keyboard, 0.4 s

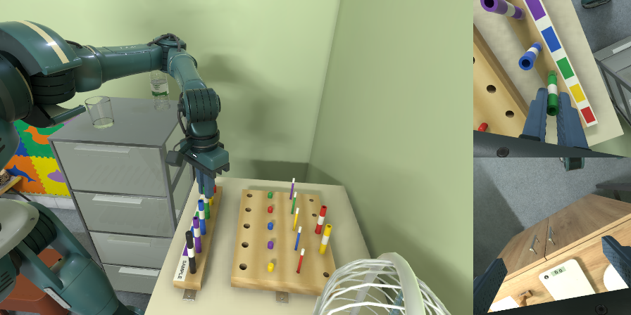R -315 171 -75, 0 100 0, 38 0 92, 110. L -64 404 485, 0 100 0, -70 0 71, 12. Base. Camera 483, 1 54 84, 100 -2 0

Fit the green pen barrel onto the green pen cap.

L> f10 x12
